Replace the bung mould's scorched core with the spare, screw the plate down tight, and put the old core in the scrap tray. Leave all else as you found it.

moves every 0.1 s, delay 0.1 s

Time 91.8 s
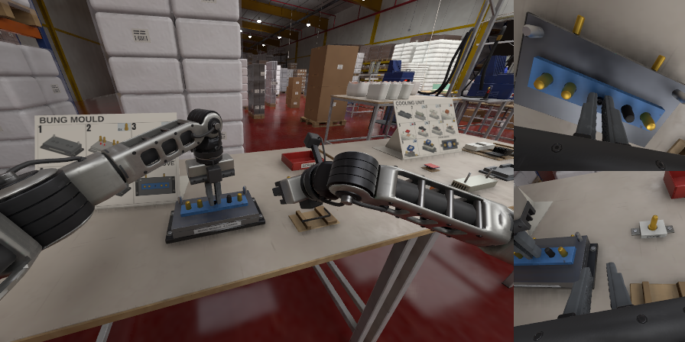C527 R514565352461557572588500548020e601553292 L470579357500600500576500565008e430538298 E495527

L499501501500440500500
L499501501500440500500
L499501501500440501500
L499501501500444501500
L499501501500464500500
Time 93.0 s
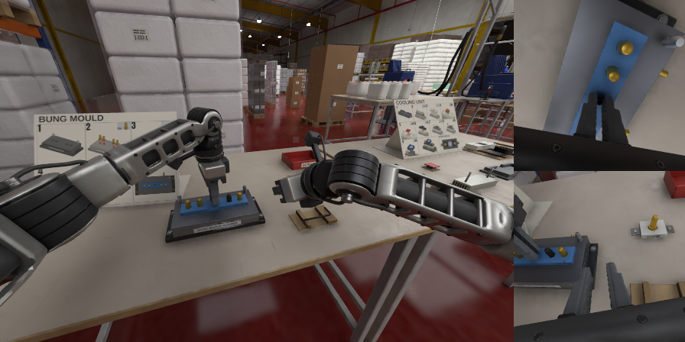C527 R514564352461557572588500548020e601553292 L470578357500600500457500590008e431539298 E495527

L499501500500525500510
L499501500500549500509
L499501501501559500500
L500500501501560500500
L500500500500560500500
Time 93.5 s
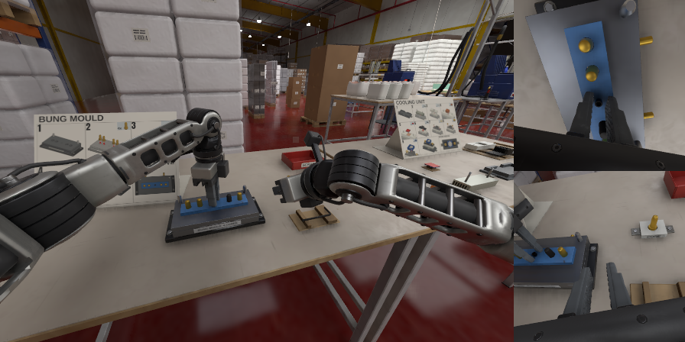C527 R514564352461557572588500548020e601553292 L469579357500600500534500594017e430538298 E495527

L501500500500560500500
L501500500500560500500
L500500500500560500500
L500500500501560500500
L500499500501561500500
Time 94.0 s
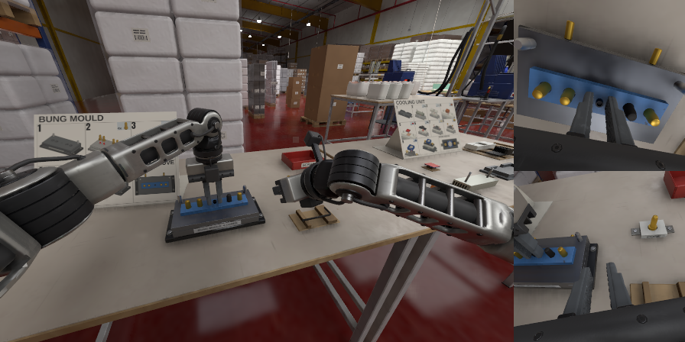C527 R514564352461557572588500548020e601553292 L470579357500600500599500511017e430537298 E495527

L500499500500561500500
L500500500500560500500
L500501500500560500500
L500500500500560500500
L500500500500560500500
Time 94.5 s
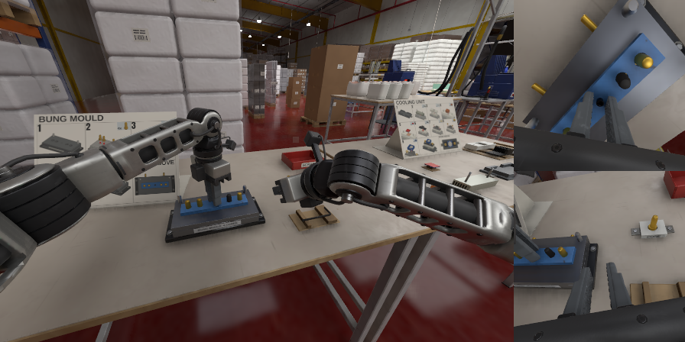C527 R514564352461557572588500548020e601553292 L470579357500600500554500416017e430536298 E495527

L500500500500560500500
L500500500501560500500
L500500500501560500500
L500500500500560500500
L500500500500560500500
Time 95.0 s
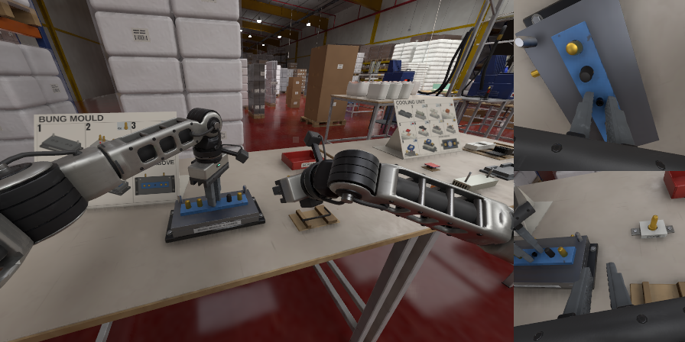C527 R514564352461557572588500548020e601553292 L470579357500600500448500415017e430535298 E495527

L500500500500560500500
L499500500500552500483
L500500500500511500500
L500500500500466500500
L500500500500444500500
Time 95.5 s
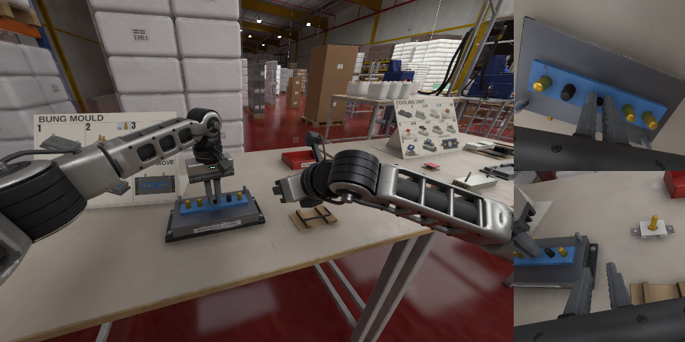C527 R514564352461557572588500548020e601553292 L470579357500600500418500442009e429534298 E495527

L500500500500440500500
L500500500499440500500e503506501
L500500500499440500500
L500500500500439500500
L500500500500440500500
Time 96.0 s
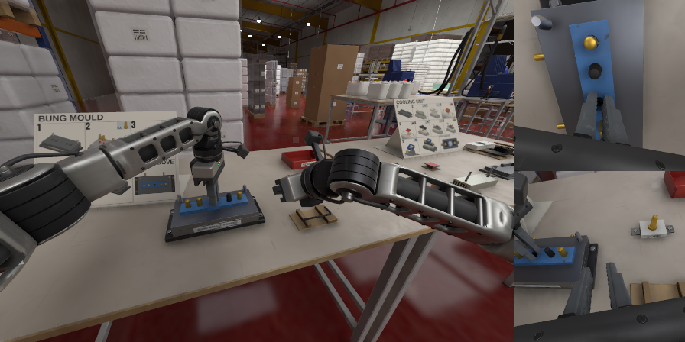C527 R514564352461557572588500548020e601553292 L469578357500600500516500401009e430536298 E495527

L500500501500440500500
L500500501500440500500
L500500501500440500500
L500500501500440500500
L500500501500440500500
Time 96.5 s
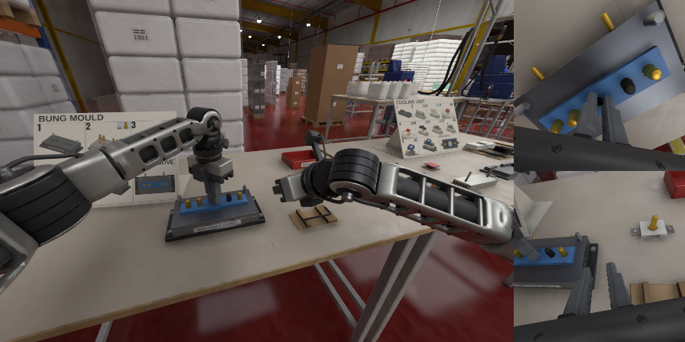C527 R514564352461557572588500548020e601553292 L470578357500600499595500470009e430536298 E495527

L500500501501440500500
L500500501500440501500
L499500501500440500500
L499500501500439500500
L499500501500439500500
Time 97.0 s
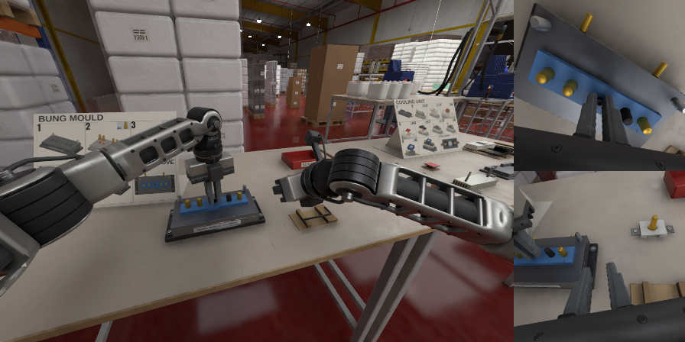C527 R514564352461557572588500548020e601553292 L470578357500600500569500573009e430537298 E495527

L499500501500440501500
L499500501500440501500
L499500501500440500500
L499500501500444500500
L499500501500465500500
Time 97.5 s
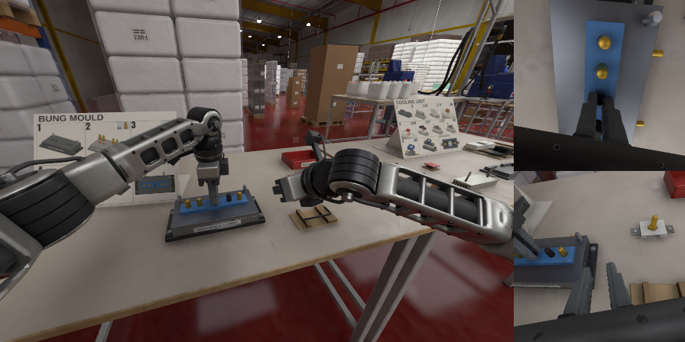C527 R514564352461557572588500548020e601553292 L470578357500600500467500595009e431538298 E495527

L499500500500487500500
hold
hold
L499500500500525500510
L499500500500549501508
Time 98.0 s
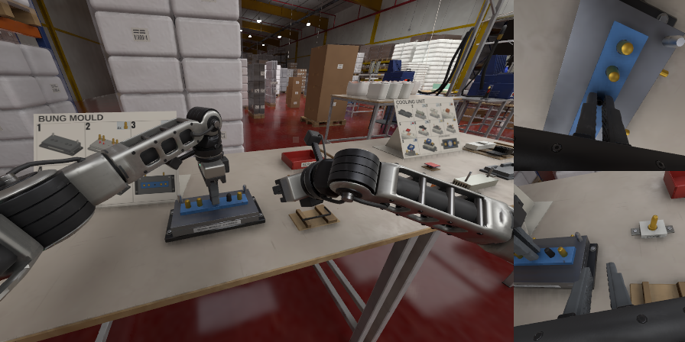C527 R514564352461557572588500548020e601553292 L470578357500600500469500595013e430538298 E495527

L499500500500559501500
L501500500500560500500
L501500500500560500500
L500500500500560500500
L500500500500560500500
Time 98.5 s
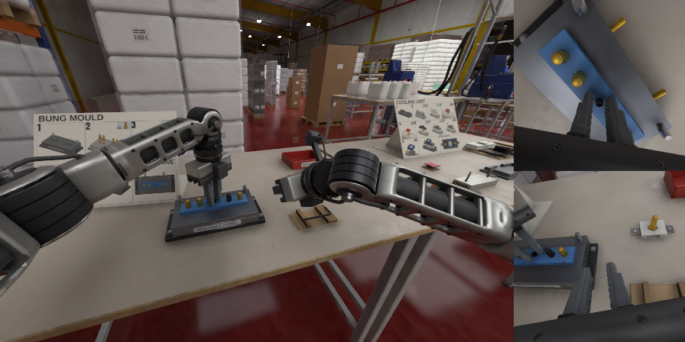C527 R514564352461557572588500548020e601553292 L470578357500600500571500570017e430537298 E495527

L500500500500560500500
L500500500500560500500
L500500500500560500500
L500500500500560500500
L500500500500560499500
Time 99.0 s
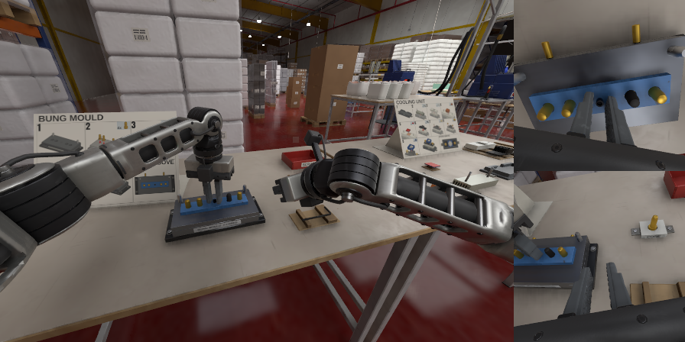C527 R514564352461557572588500548020e601553292 L470578357499600500595501467017e430535298 E495527

L500500500500560499500
L500500501501560500500
L500500501501560500500
L500500500500560500500
L500500500500560500500
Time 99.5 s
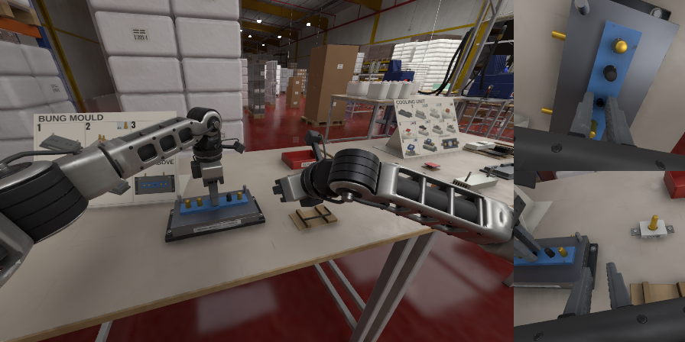C527 R514564352461557572588500548020e601553292 L469578357500600500513500401017e430535298 E495527

L500500500500561500500
L500500500500561500500
L500500500500560500500
L500500500500560500500
L500500500500552500483
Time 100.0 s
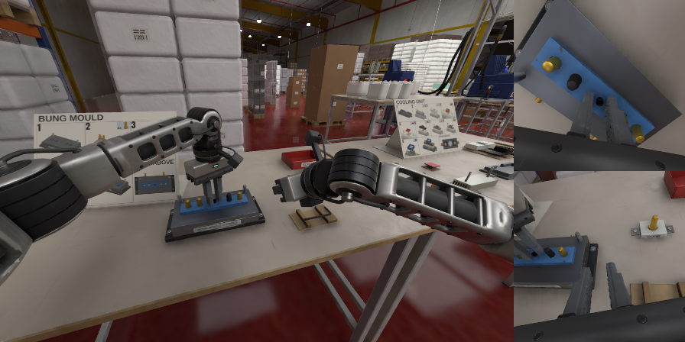C527 R514564352461557572588500548020e601553292 L470578357500600500416500445017e430534298 E495527

L500500500500511500500
L500500499500466500500
L500500499500444500500e500505501
L500500500500440500500
L500500500500440500500
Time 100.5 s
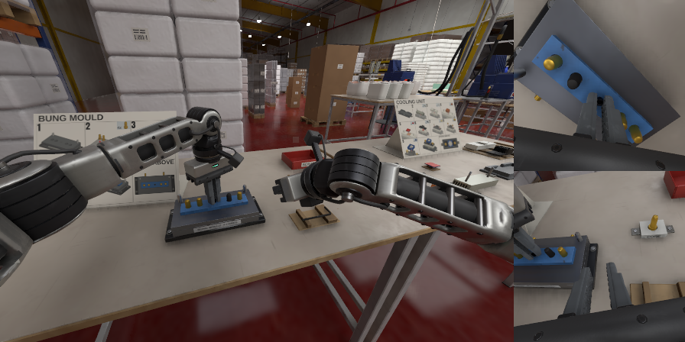C527 R514564352461557572588500548020e601553292 L469578357500600500451500413008e430535298 E495527

L500500500500440500500
L501500500500440500500
L501500500500440500500
L501500501500440500500
L501500501500440500500
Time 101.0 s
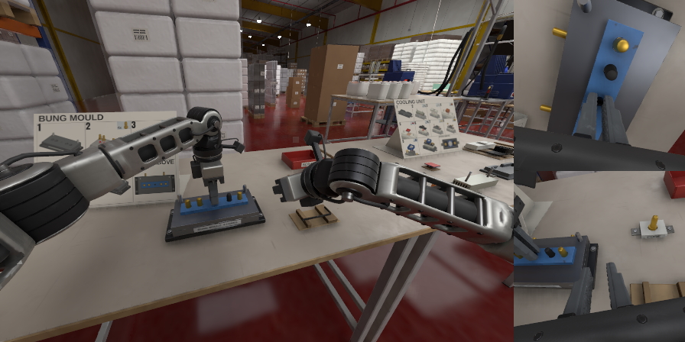C527 R514564352461557572588500548020e601553293 L469578357500600500556500417008e430535298 E495527

L500500501500439499500
L500500501501439499500
L500500502500440500500
L500500502500440500500
L500500502500440500500
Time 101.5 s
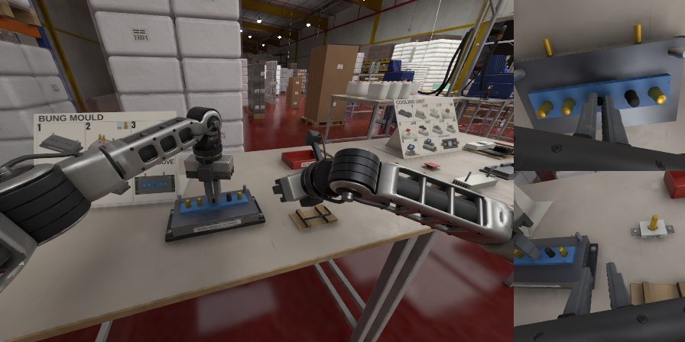C527 R514564352461557572588500548020e601553293 L470578357500600499599500514008e430536298 E495527

L499500502501440500500
L499500502500440501500e501505500
L499500502500440501500
L499500501500439500500
L499500501501439500500
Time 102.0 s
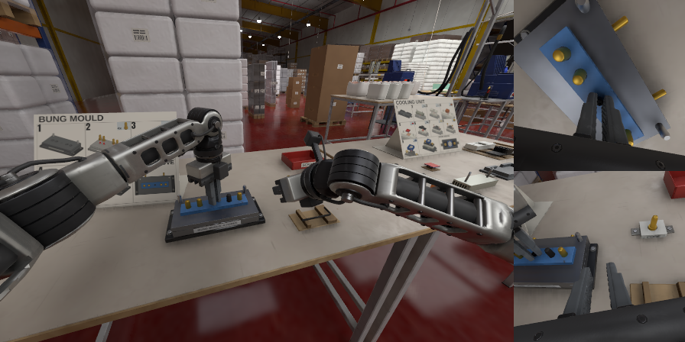C527 R514564352461557572588500548020e601553292 L470578357500600500531500595008e431538298 E495527

L498500501500440500500
L498500501500444500500
L498500501500464501500
hold
hold
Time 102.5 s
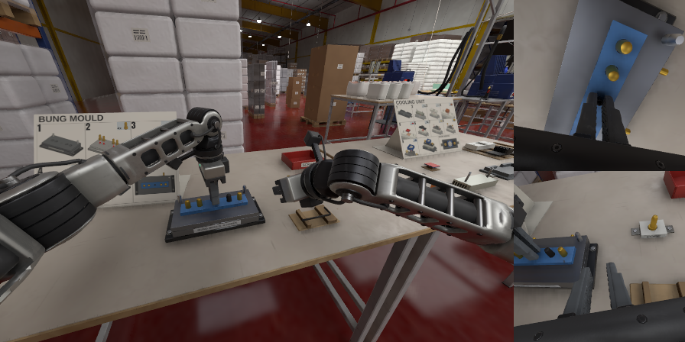C527 R514564352461557572588500548020e601553292 L470578357500600500457500590008e431539298 E495527

L499500500500500500500
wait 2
L498500500500525500510
L498500500500550500509
L500500500500560500500
L501500500500560501500
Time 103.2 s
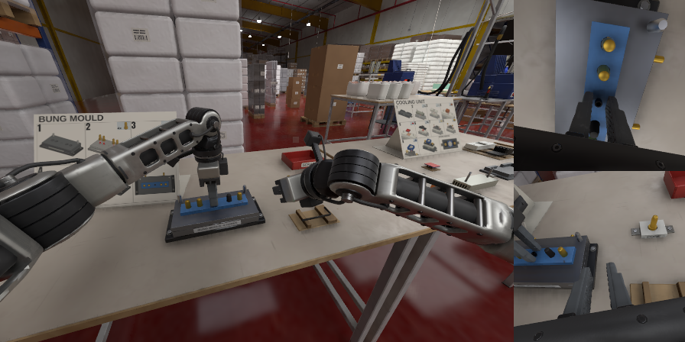C527 R514564352461557572588500548020e601553292 L469578357501600500502500600017e430538298 E495527

L501500500500560501500
L500500500500560500500
L500500500500560500500
L500500500501560500500
L500500500501560500500
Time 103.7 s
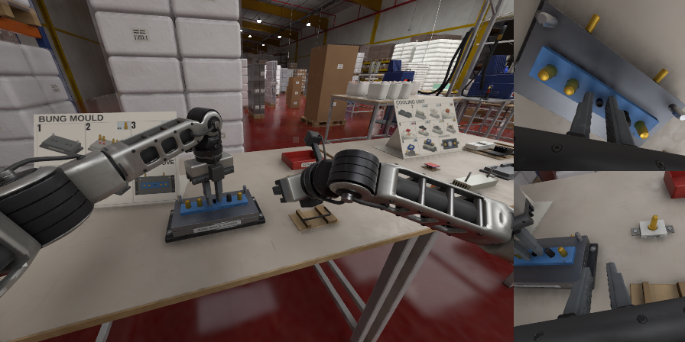C527 R514564352461557572588500548020e601553292 L470578357500600500590501543017e430537298 E495527

L500500500500560500500
L500500500500560500500
L500500500500560500500
L500500500500560500500
L500500500500560500500
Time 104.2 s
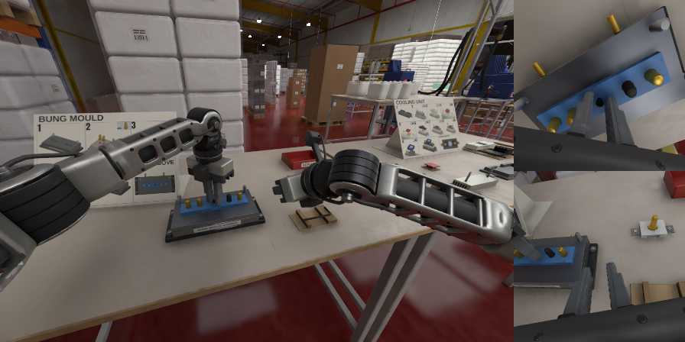C527 R514564352461557572588500548020e601553292 L469578357500600500579500438017e430536298 E495527

L500500500500560500500
L500500500500560500500
L500500500500560500500
L500500500500560500500
L500500500500560500500
